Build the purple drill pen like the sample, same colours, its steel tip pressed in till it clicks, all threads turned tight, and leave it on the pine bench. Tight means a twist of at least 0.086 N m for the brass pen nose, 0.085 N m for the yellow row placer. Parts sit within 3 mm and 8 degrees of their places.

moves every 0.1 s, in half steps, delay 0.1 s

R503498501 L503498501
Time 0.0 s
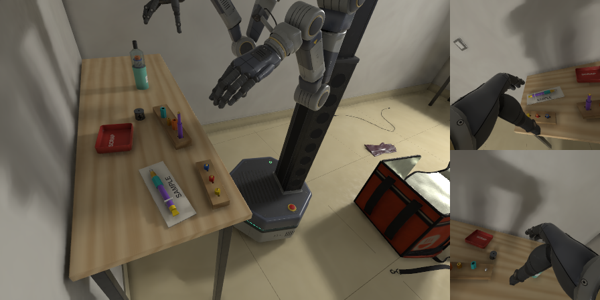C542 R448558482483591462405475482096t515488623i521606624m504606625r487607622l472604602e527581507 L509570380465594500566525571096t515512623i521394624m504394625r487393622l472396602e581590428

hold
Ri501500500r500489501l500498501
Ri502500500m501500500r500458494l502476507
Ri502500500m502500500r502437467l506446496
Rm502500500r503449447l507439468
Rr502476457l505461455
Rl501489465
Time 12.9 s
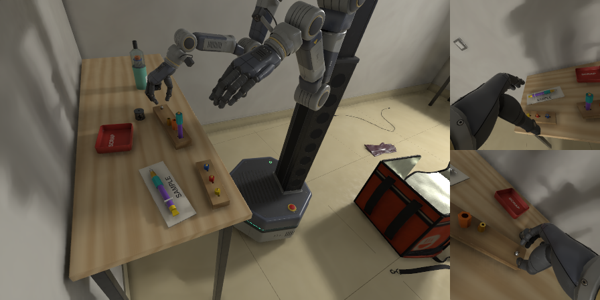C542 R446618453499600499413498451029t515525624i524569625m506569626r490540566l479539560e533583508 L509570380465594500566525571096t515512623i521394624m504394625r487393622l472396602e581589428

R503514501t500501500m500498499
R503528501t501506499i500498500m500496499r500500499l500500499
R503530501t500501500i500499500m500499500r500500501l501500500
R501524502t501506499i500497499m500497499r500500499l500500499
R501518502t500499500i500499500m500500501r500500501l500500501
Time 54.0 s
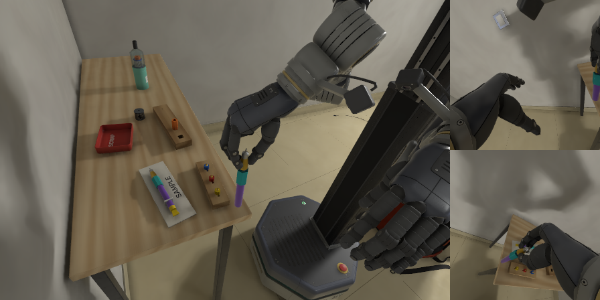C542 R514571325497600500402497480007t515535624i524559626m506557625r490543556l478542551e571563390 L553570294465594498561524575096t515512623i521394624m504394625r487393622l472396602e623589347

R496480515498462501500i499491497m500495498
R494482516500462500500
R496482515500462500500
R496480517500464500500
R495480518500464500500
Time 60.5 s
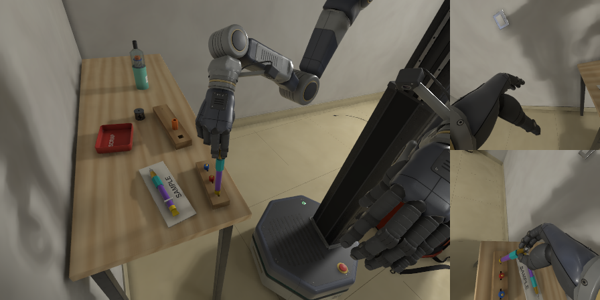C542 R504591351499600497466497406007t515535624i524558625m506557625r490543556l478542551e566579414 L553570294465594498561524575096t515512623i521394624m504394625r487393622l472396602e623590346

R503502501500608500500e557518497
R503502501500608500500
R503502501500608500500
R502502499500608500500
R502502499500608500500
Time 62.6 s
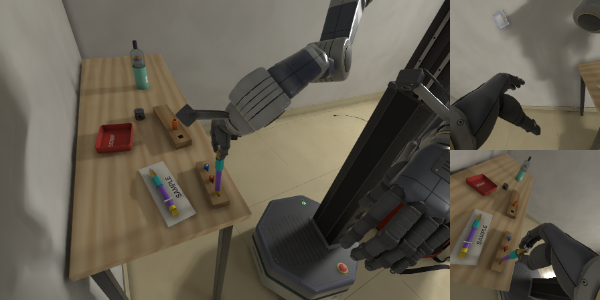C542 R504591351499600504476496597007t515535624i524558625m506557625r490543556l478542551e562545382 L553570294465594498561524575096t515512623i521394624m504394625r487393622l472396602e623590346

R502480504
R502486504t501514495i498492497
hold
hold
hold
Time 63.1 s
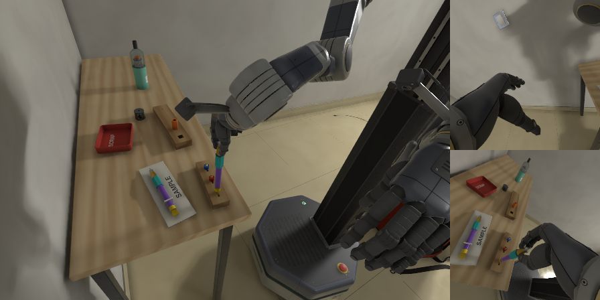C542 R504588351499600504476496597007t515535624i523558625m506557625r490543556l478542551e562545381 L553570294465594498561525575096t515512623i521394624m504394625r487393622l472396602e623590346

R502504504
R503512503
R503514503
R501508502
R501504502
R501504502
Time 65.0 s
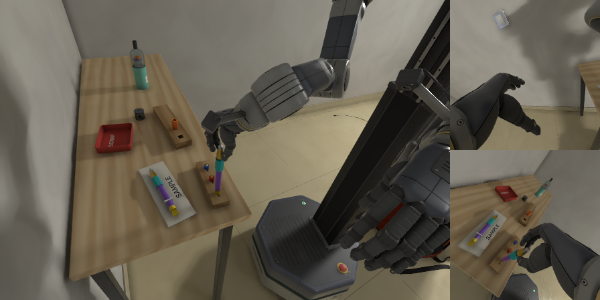C542 R504591351498600502431497572024t514527624i524566625m506566625r490540559l478540553e572562389 L553570294465594498561524575096t515512623i521394624m504394625r487393622l472396602e623590346

R502498506500398500500t501500500l501499506
R502498504500394500500r500500502
R502498504498394501500r500500502
R502498504498394501500r500500502
R500496504501394502500r500500502
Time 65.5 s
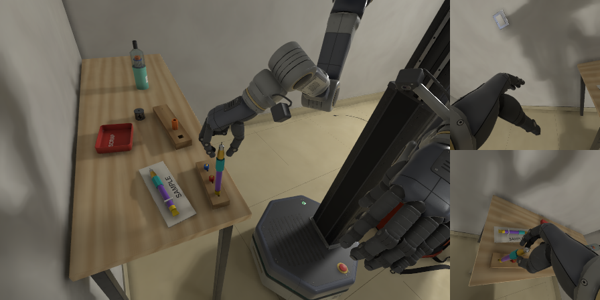C542 R504591351497600499402497482024t515527624i524566625m506567625r490540564l479539559e577579408 L553570294465594498561524575096t515512623i521394624m504394625r487393622l472396602e622590346

R500498504501394502500r500500502
R500498504500394500500r500500502
R500498504499396498500
R499498503497394499500
R499500503498394501500
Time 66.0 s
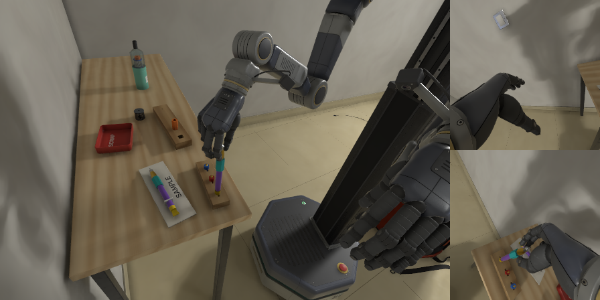C542 R504591351498600497462497407024t515527624i524566625m506567625r490540566l479539559e568579414 L553570294465594498561525575096t515512623i521394624m504394625r487393622l472396602e622590346

R499498503500394500500e428454479
R499498503502394499500
R500496500499394498500
R501498502499396498500
R499498503500400500500
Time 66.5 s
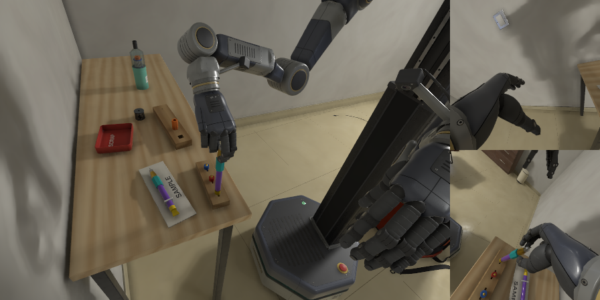C542 R504591351502600497557497418024t515527624i524566625m506567625r490540566l479539559e547563408 L553570294465594498561525575096t515512623i521394624m504394625r487393622l472396602e623589347

R501498502500414500500
R502498504498430501500
R503498503498456501500
R503498503500482500500
R503500503
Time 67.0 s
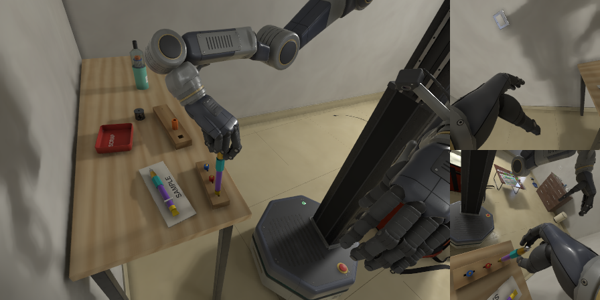C542 R504591351503600498591496459024t515527624i524566625m506567625r490540566l479539559e537546404 L553570294465594498561525575096t515512623i521394624m504394625r487393622l472396602e623589347

hold
Rm500499500
R503500503t500505500i500496500m500495500
R505502502
R507502501i500496500m500495500
Rt500504500i500495500m500495500
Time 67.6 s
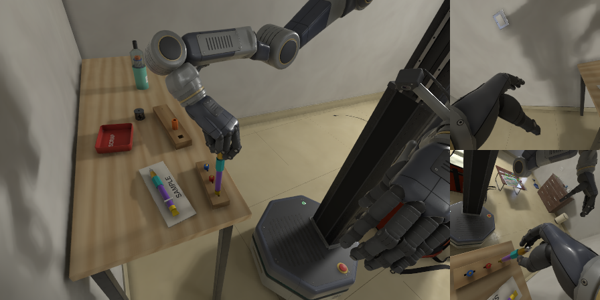C542 R504591351503600499591496459016t515531624i524563625m506562625r490540566l479539559e537546404 L553570294465594498561524575096t515512623i521394624m504394625r487393622l472396602e623589347

Rt500504500m500495500
R502500504i500495500m500495500
R502502504500504500500t500499500i500495500m500500499
R502502504500508500500i500497500m500501499
R502502504500516500500t500508498i499498499m500496498r500500499
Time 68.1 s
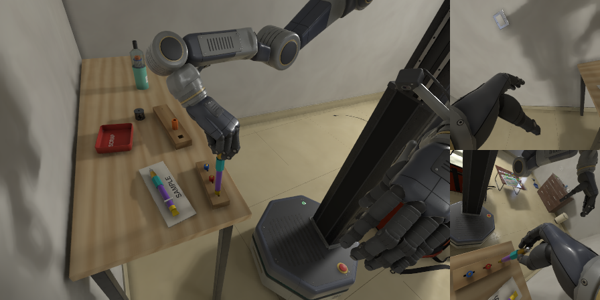C542 R504591351503600498591496458010t515532625i524558626m506559626r490540566l479539559e537547404 L553570294465594498561525575096t515512623i521394624m504394625r487393622l472396602e623589347

R502502504500524500500t501515496i499498498m500493498r500500497l500500498
R503502503500528500500l501500497
R501502502500528500500i499496498m500493497r500500497
R501504502500548500500t501513496i499495499m500491497r500500497l501501497
R501504502500576500500t502515495i499494498m499490496
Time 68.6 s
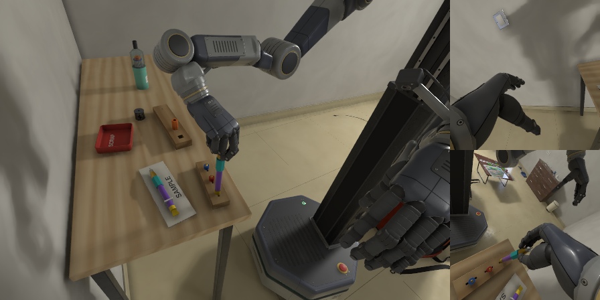C542 R504592351503600498577496437008t515535624i524557625m506559625r490540562l479539557e543558407 L553570294465594498561525575096t515512623i521394624m504394625r487393622l472396602e623589347

R503504503500594500500r500500497l500500498
R503504503500602500500r500501497l500500498e582576519
R502504504500606500500l500500498
R502504504500606500500
R501504502500606500500r500501498l500501498
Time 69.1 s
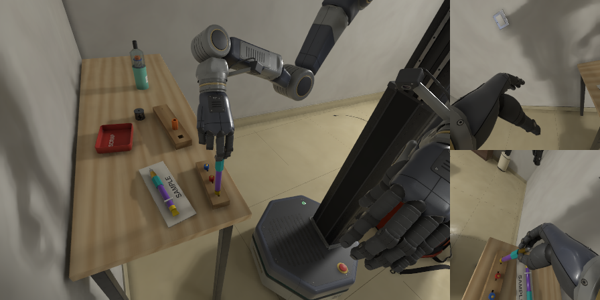C542 R504592351500600496507496400007t516535624i524557625m506558625r490541559l479540553e559574412 L553570294465594498561524575096t515512623i521394624m504394625r487393622l472396602e623589347

R503502501500606500500
R503502501500606500500
R503504501500606500500r499501499l500501499
R502504499500606500500
R502504499503604501500
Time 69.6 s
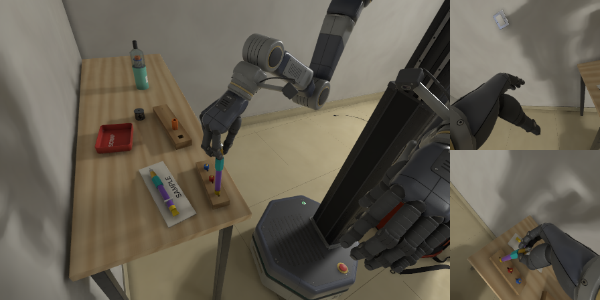C542 R504592351498600497420497440007t516535624i524557625m506558625r490542557l478541551e574582414 L553570294465594498561525575096t515512623i521394624m504394625r487393622l472396602e623589346

R502502499503606501500e512472442
R500502500500606500500
R502504499500606500500
R500504500502606499500
R501502502502604499500
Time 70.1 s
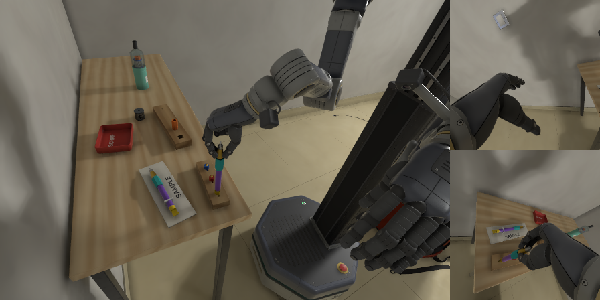C542 R504592351497600500410497542007t516535624i524557625m506558625r490542556l478541551e575569395 L553570294465594498561525575096t515512623i521394624m504394625r487393622l472396602e623589347

R501502502502600499500
R501502502502590499500
R502502504502576499500
R502502504500554500500
R503502503500526500500
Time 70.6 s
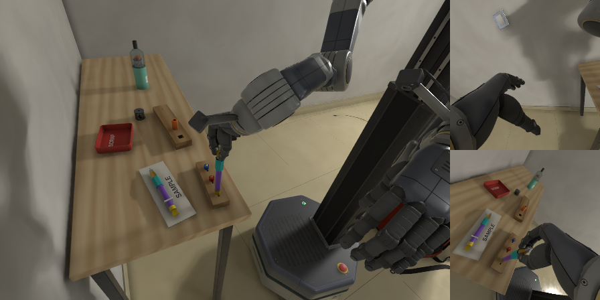C542 R504592351498600503469496595007t516535624i524557625m506558625r490542556l478541551e563547382 L553570294465594498561525575096t515512623i521394624m504394625r487393622l472396602e623589347

Rt500515494r500501499
hold
hold
R502500504t500513496m500492497
R502498504t500505499i499498500m500497499
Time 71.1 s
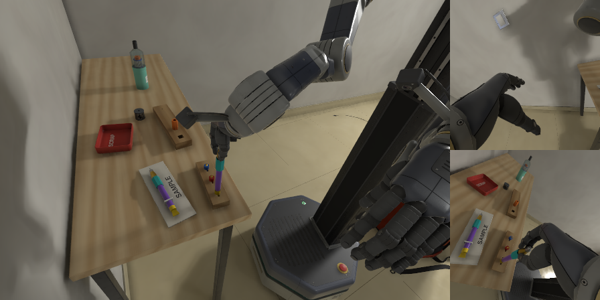C542 R504592351498600503476497597007t515535624i524557625m506558625r490543556l478541551e562545382 L553570294465594498561525575096t515512623i521394624m504394625r487393622l472396602e623589347

R503496503t500499500i500501500m500501500
R503496501t500499500i500502500m500502500
R503494501500488500500t500498500i500503500m500503500
R502494504500476500500t500497500i500504500m500504500
R503496503500472500500t500494500i500506500m500506500r500498504l500499503
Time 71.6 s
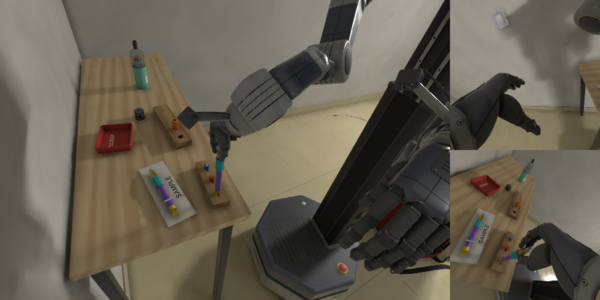C542 R504591351499600503470496595013t515532624i524560625m506561626r490543556l478541551e563547382 L553570294465594498561524575096t515512623i521394624m504394625r487393622l472396602e623589347

R502496504500466500500t500496500
R502498504500442500500i500504500r500498507l501498506
R502500504500418500500t500499500l501500504
R503500503500404500500m501500499r500500504
R504498505500398500500r500500502l500500502e537578569
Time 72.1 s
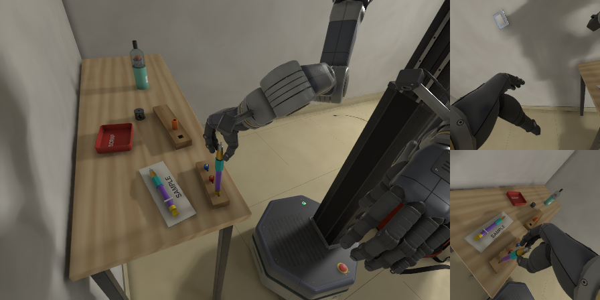C542 R504591351498600502419497558023t515528624i524566625m506567626r490541563l478540557e573567393 L553570294465594498561524575096t515512623i521394624m504394625r487393622l472396602e623589347

R503498503498394501500r500500502
R502498504498394501500r500500502
R500496504501394502500l501500501
R500498504501394502500r500500501
R500498504500394500500
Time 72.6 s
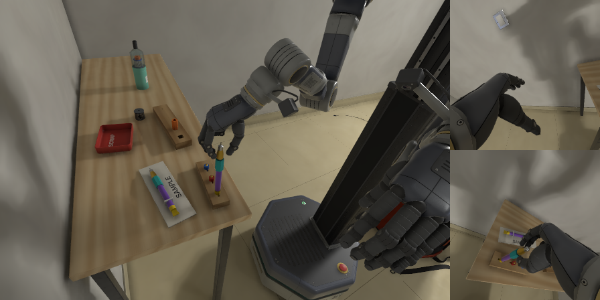C542 R504591351497600499407497462024t515527624i524566625m507566625r490541566l479540559e576580410 L553570294465594498561524575096t515512623i521394624m504394625r487393622l472396602e623590346

R500498504498396501500l500500501
R498498505498394501500
R497500503500394500500
R498498501499394498500
R499498503499394498500e427454477
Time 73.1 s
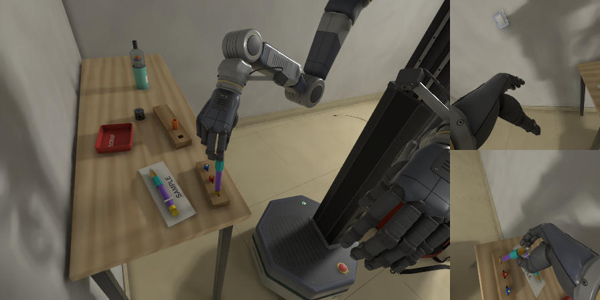C542 R504591351499600497481497402024t515527624i524566625m507566625r490541566l478539560e564577413 L553570294465594498561525575096t515512623i521394624m504394625r487393622l472396602e623590346

R499498503500394500500
R501496502500394500500
R499496503500396500500
R499498503500400500500
R501498502500414500500
